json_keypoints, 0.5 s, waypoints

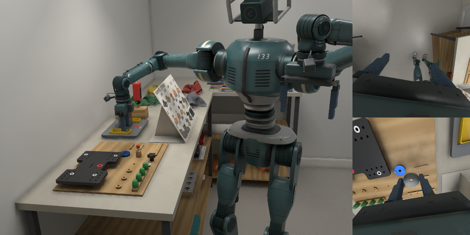R 287 -532 130, 0 0 -100, -90 -43 0, 41. L 476 325 392, 0 0 -100, 0 -100 0, 110. Base. Camera 1353 554 673, -76 -56 -32, -58 81 -4
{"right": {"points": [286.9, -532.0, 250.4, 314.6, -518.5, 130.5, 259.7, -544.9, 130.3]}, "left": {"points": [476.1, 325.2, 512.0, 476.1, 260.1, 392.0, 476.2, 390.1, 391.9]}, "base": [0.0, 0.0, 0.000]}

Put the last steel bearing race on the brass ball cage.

{"right": {"points": [161.1, -658.7, 312.9, 180.8, -649.4, 192.9, 141.2, -668.4, 193.0]}, "left": {"points": [476.2, 325.3, 511.8, 476.2, 260.3, 391.8, 476.3, 390.3, 391.8]}}
